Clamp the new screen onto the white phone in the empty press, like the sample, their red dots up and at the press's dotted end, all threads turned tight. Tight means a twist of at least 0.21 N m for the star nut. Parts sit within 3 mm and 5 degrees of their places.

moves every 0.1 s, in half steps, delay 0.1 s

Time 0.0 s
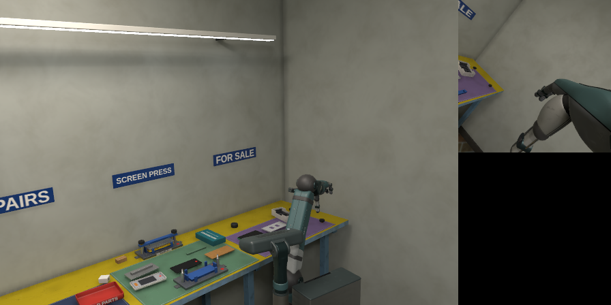C510 R595628635526588540556452568096t515488623i521606624m504606625e546677562

hold
R500498500
R500494500e500494500
R500486500e500486500
R500478500e499478497
R500472500e499472497
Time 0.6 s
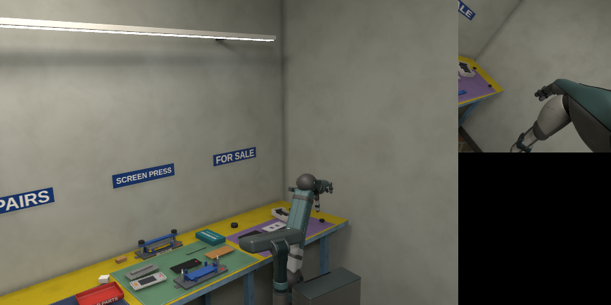C510 R595627634526588540556452568096t515488623i521606624m504606625e546676562

R500468500e499466497
R500460500e500460500
R500454500e503456503
R502448501e509454510
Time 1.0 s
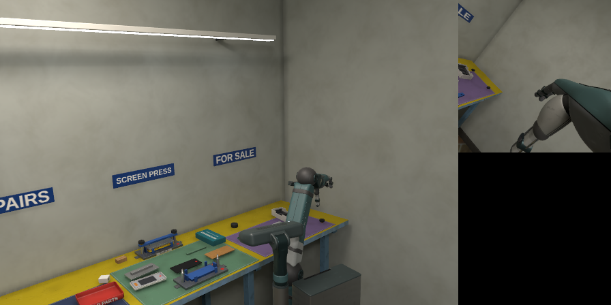C510 R595620634526588540556452568096t515488623i521606624m504606625e546669562

R502448501e508454512
R501452503e506454507
R498456499e498456499
R498454499e500456500
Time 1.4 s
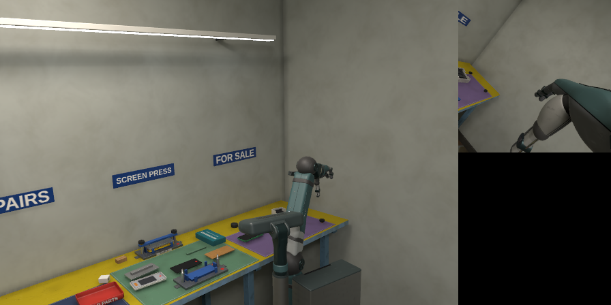C510 R595610635526588540556452568096t515488623i521606624m504606625e548660564

R500454500e500456500
R502456501e500454500
R500456500e500456500
R500458500e498458499
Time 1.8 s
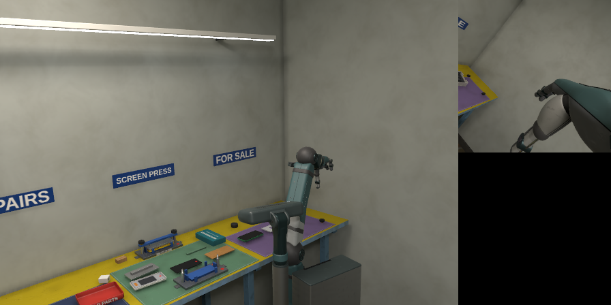C510 R595601635526588540556452568096t515488623i521606624m504606625e548651564

R500458500e499458497
R500456500e500456500
R500456500e500456500
R502458501e499456497
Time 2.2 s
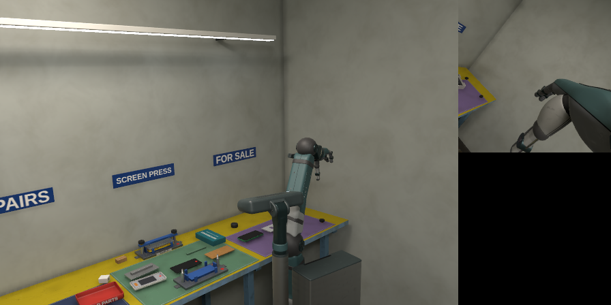C510 R595592634526588540556452568096t515488623i521606624m504606625e548642564

R500456500e500456500
R500456500e502456501
R500456500e500456500
R500458500e499456497
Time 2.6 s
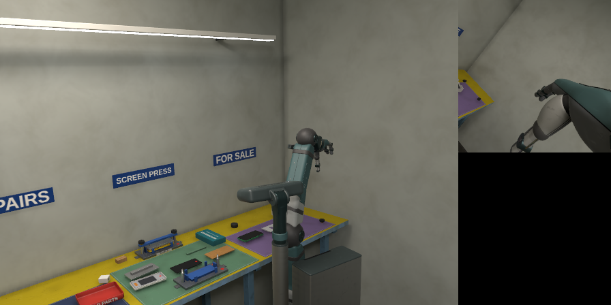C510 R595584634526588540556452568096t515488623i521606624m504606625e548633564

R500458500e499458497
R500458500e498458499
R500458500e499456497
R500454500e502456501
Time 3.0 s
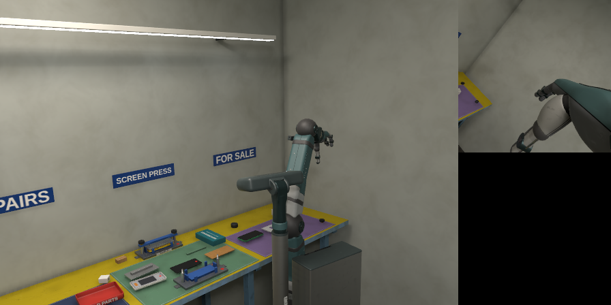C510 R595574635526588540556452568096t515488623i521606624m504606625e547624564

R500454500e500456500
R501454503e502456501
R500458500e499456497
R500456500e500456500
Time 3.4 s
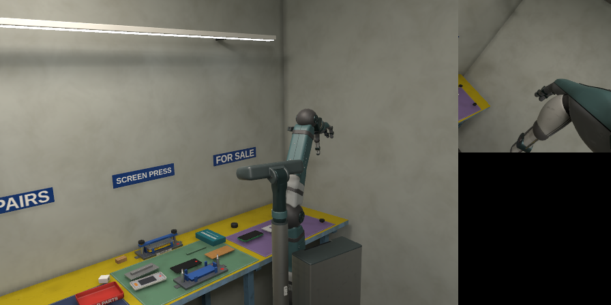C510 R595565635526588540556452568096t515488623i521606624m504606625e548615564

R500454500e500456500
R500454500e500454500
R500456500e498456499
R500456500e498456499
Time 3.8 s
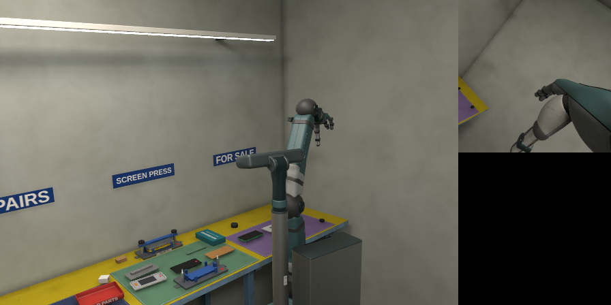C510 R595557635526588540556452568096t515488623i521606624m504606625e548606564

R500454500e500456500
R500458500e499456497
R500458500e499458497
R500456500e500456500
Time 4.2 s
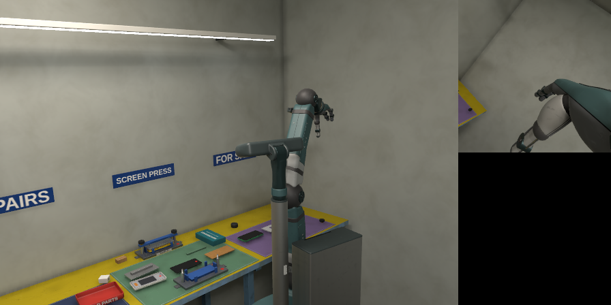C510 R595547635526588540556452568096t515488623i521606624m504606625e547597564

R502454501e500456500
R502456501e498456499
R500458500e499456497
R498460499e498458495
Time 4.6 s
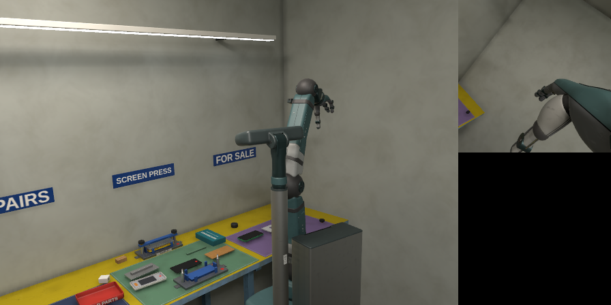C510 R595538635526588540556452568096t515488623i521606624m504606625e547588564

R500464500e493460491
R500472500e490464487
R500478500e493474491
R500486500e499484497
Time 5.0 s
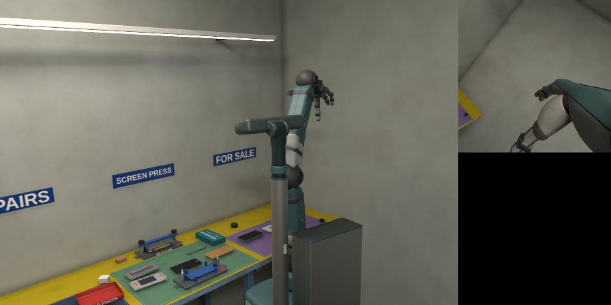C510 R595530635526588540556452568096t515488623i521606624m504606625e546579562

Re502494501
hold
R500498500
hold
hold
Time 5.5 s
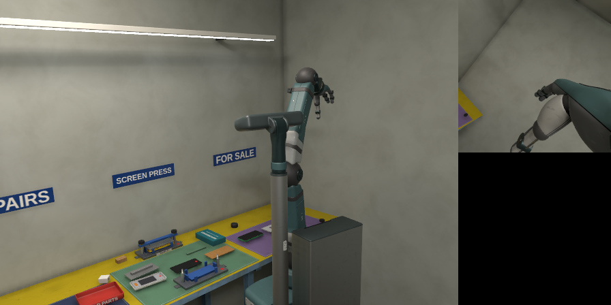C510 R595529634526588540556452568096t515488623i521606624m504606625e546578561

hold
R500496500
R500488500e500488500
R500480500e499478497
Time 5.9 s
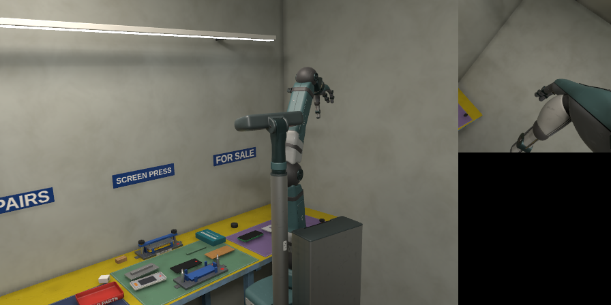C510 R595528634526588540556452568096t515488623i521606624m504606625e546577562

R500470500e497468497
R500462500e500462500
R500454500e503456503
R502448501e508454512
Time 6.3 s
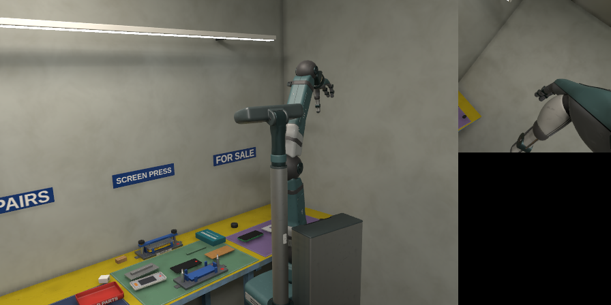C510 R595521635526588540556452568096t515488623i521606624m504606625e546572562

R500444500e511454515
R499452502e506454507
R500456500e498456499
R500458500e499456497
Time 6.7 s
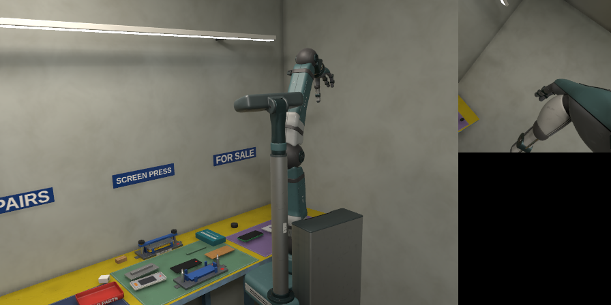C510 R595511635526588540556453568096t515488623i521606624m504606625e548562564

R500456500e500456500
R502458501e498456499
R500456500e500456500
R500456500e500456500
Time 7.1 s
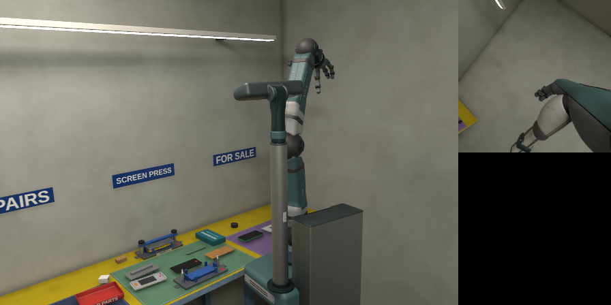C510 R595502635526588540556452568096t515488623i521606624m504606625e547553564

R500454500e501456503
R500456500e500456500
R500458500e497456497
R500456500e499456497
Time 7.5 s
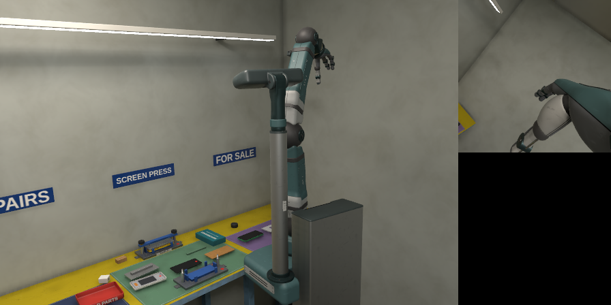C510 R595493635526588540556452568096t515488623i521606624m504606625e548544564

R500454500e501454503
R500456500e500456500
R502456501e500456500
R500454500e500456500
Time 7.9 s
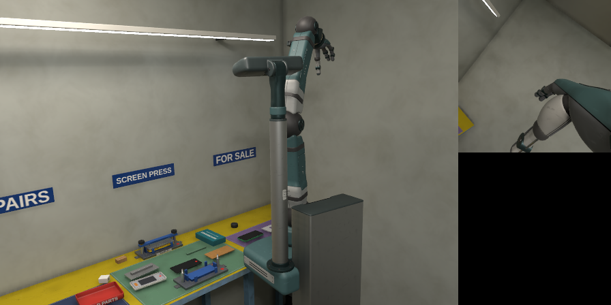C510 R595484635526588540556452568096t515488623i521606624m504606625e548535564

R500454500e500456500
R500458500e499456497
R500460500e497458497
R500458500e500458500
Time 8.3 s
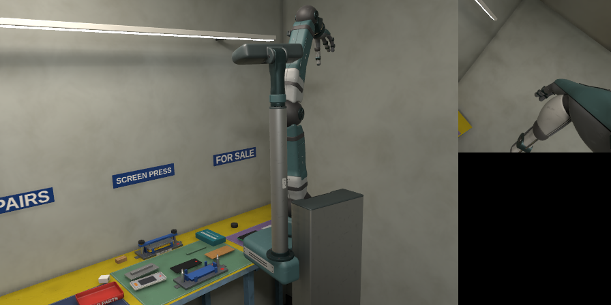C510 R595476635526588540556452568096t515488623i521606624m504606625e548526564

R500456500e500458500
R502456501e500456500
R502456501e500456500
R500458500e499456497
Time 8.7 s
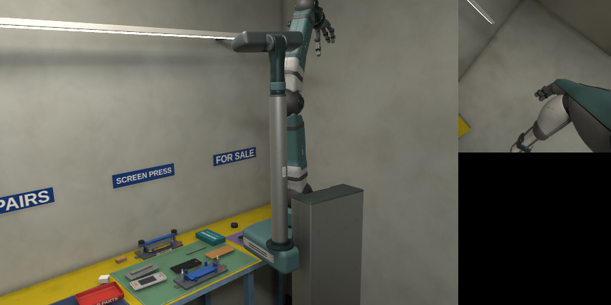C510 R595466635526588540556452568096t515488623i521606624m504606625e547517564

R500464500e492458488
R500474500e487464484
R498482499e492476488
hold
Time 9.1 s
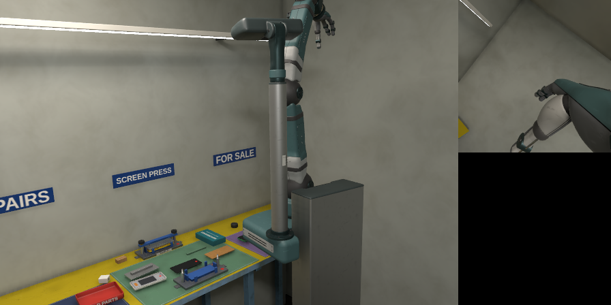C510 R595459635526588540556452568096t515488623i521606624m504606625e546509562

hold
hold
hold
hold
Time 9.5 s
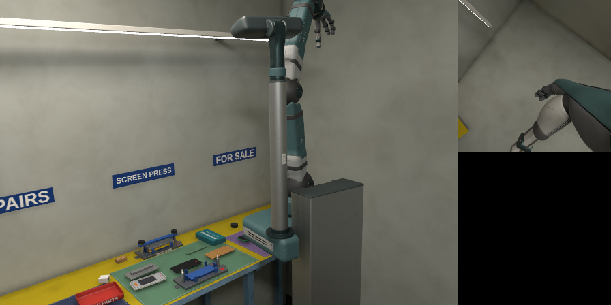C510 R595459635526588540556452568096t515488623i521606624m504606625e546508561

B500500501
B501500505
B501500511
B502500519
B503500526
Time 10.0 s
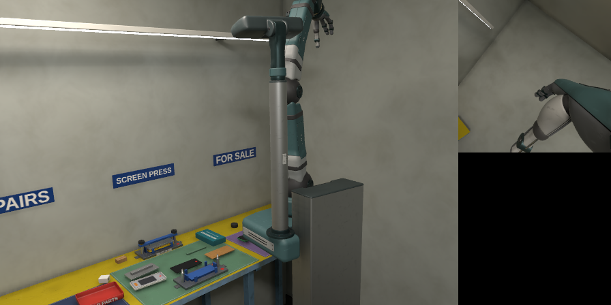C510 R593459636525588541554452569096t515488623i521606624m504606625e546508561

B504500532
B505500538
B505500544
B506500550
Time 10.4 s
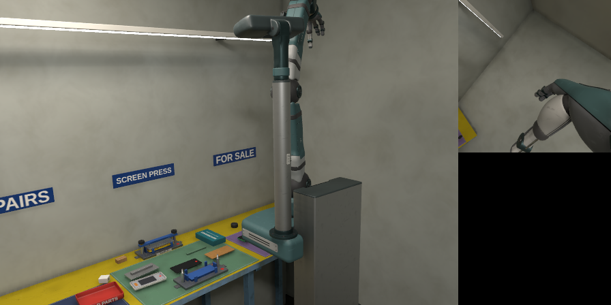C510 R585459639521588543547452574096t515488623i521606624m504606625e545508561

B506500555
B507500560
B508500565
R499498502 B509501570
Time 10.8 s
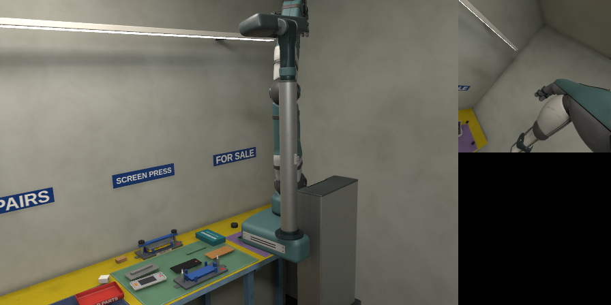C510 R571459644514588546535452581096t515488623i521606624m504606625e544508560

B509501575
B509501578
B509501580
B510501583
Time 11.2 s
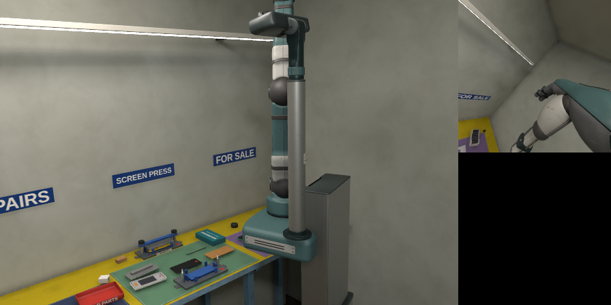C510 R551459647504588548517452586096t515488623i521606624m504606625e543508560

B510501586
B511501588
B511501589
R499500498 B511501591
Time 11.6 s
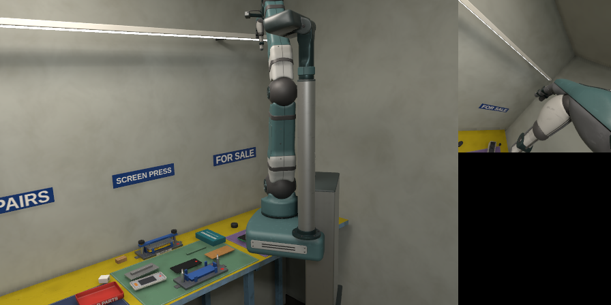C510 R528459645492588547495452588096t515488623i521606624m504606625e542508558

B511501591
R500500500500500500500 B511501590
R500500500 B511501590
B510501590
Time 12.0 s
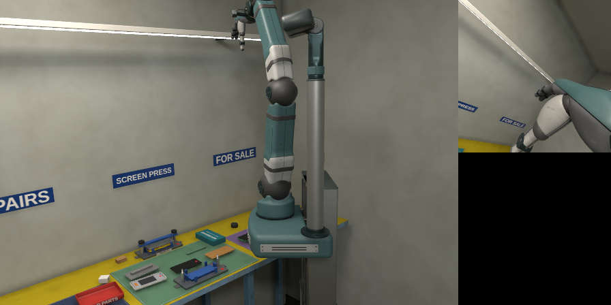C510 R506459636480588544473452584096t515488623i521606624m504606625e541508556

B510501588
B510501585
B510501582
B509501579
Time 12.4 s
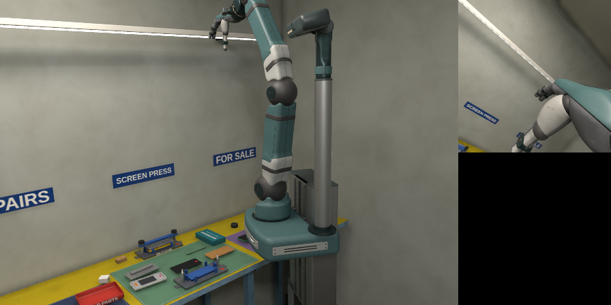C510 R487459623470588537453452574096t515488623i521606624m504606625e540508554

B509501576
B508501572
B508501568
B508501564
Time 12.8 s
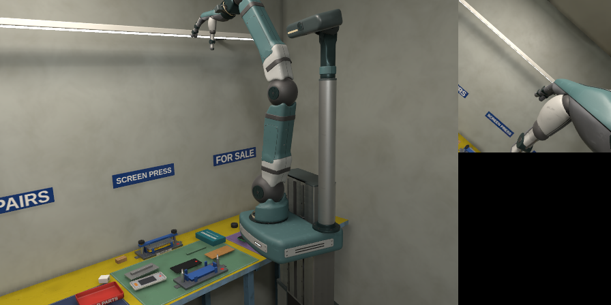C510 R473459608463588530438452563096t515488623i521606624m504606625e541508552

B507501558
B506501552
B505501547
B505501541
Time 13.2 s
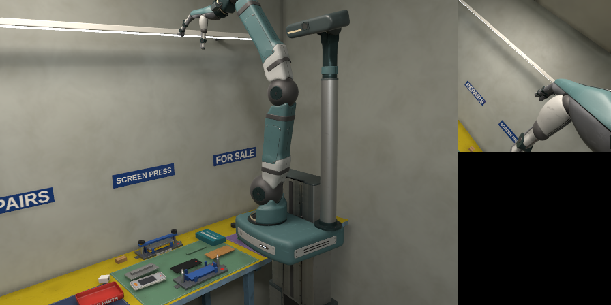C510 R465459595458588524429452552096t515488623i521606624m504606625e541508551

B504501535
R499500502 B504501529
B503501523
B502501516
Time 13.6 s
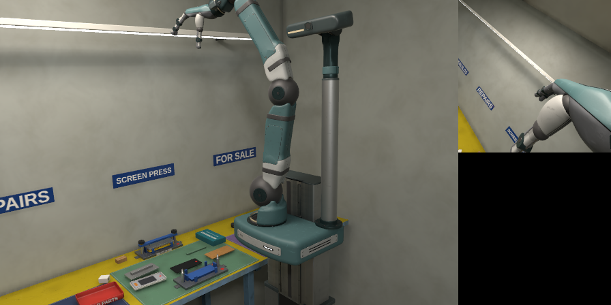C510 R462459587456588520424452545096t515488623i521606624m504606625e541508550

B500501509
B502501504
B508501501
B520501500
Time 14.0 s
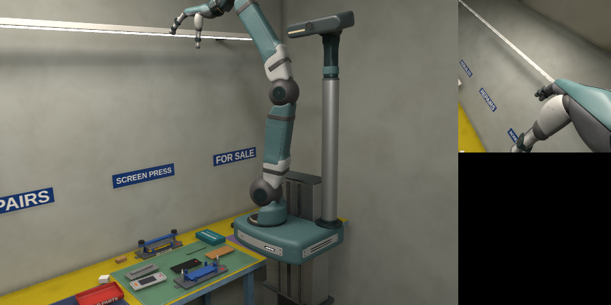C510 R461459585456588518423452543096t515488623i521606624m504606625e541508549

B532500497
B544500494
B553500493
B561500495
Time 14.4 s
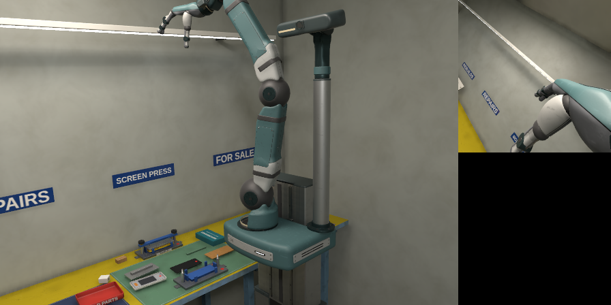C510 R450459575456588518423452542096t515488623i521606624m504606625e533508542

B566499495
B569499495
B570499496
B568499498
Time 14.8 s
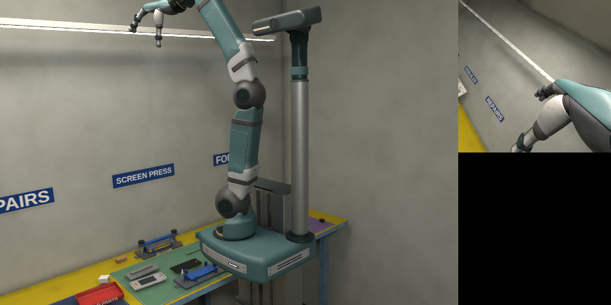C510 R429459558456588518423452543096t515488623i521606624m504606625e513508525

B564499498
B557499499
B549499499
B539499500
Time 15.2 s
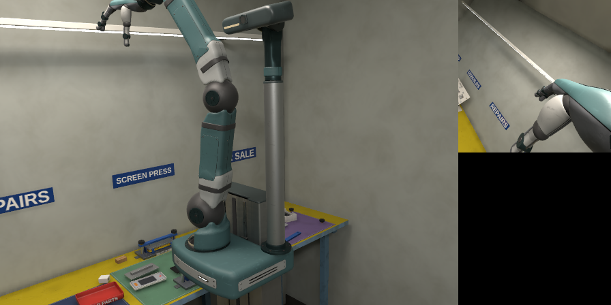C510 R410459542456588519423452543096t515488623i521606624m504606625e492508508

B528499501
B515499502
hold
hold
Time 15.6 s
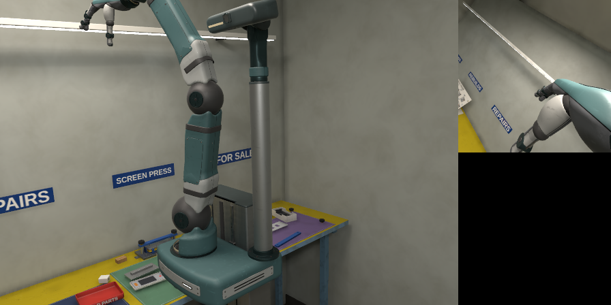C510 R402459535456588519423453543096t515488623i521606624m504606625e483508500

hold
hold
hold
B500500500 E494503
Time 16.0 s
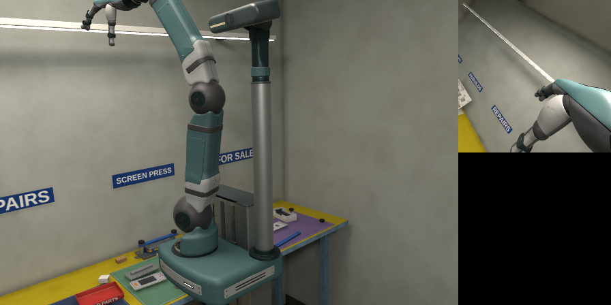C510 R403459535456588519423452543096t515488623i521606624m504606625e483508500

E477511
E450523
E418537
E388551
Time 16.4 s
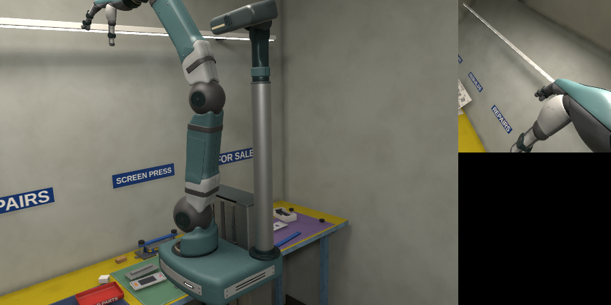C510 R403459536456588519423452543096t515488623i521606624m504606625e483508500

E363563
E344572
E332577
E329579
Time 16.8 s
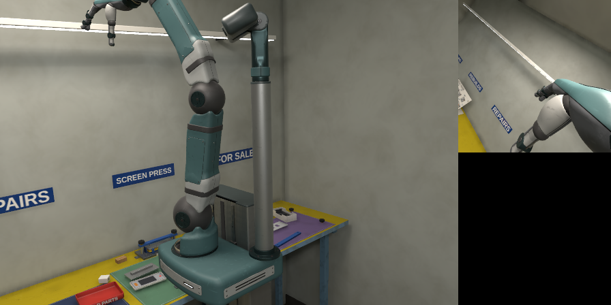C510 R403459536456588519423452543096t515488623i521606624m504606625e483508500

E334576
E348570
E369560
E397548
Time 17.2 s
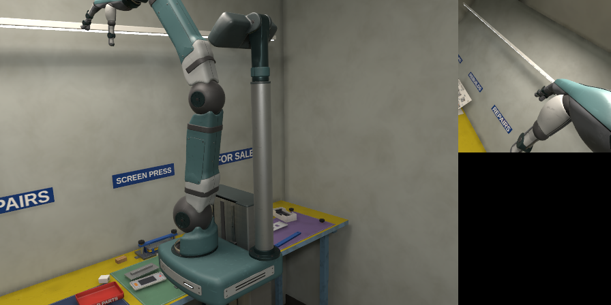C510 R403459536456588519423452543096t515488623i521606624m504606625e483508500

E430533
hold
hold
hold
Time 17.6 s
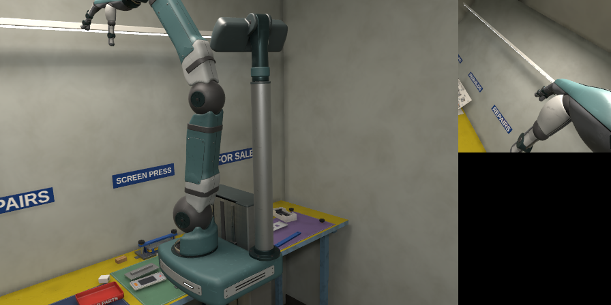C510 R403459536456588519423452543096t515488623i521606624m504606625e483508500

hold
hold
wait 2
R480510517500502500500t500505501i500495501m500495500
R459524533503502499500
